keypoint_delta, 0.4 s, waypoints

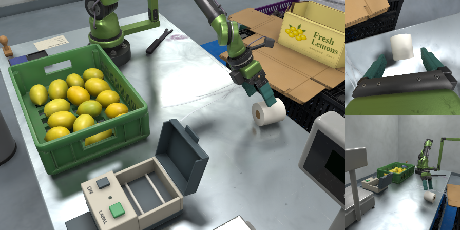R 255 609 764, 51 85 -14, 32 -34 -89, 94. Camera 701, 0 67 75, 100 0 0

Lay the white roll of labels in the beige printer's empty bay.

R530546492501500500500500500
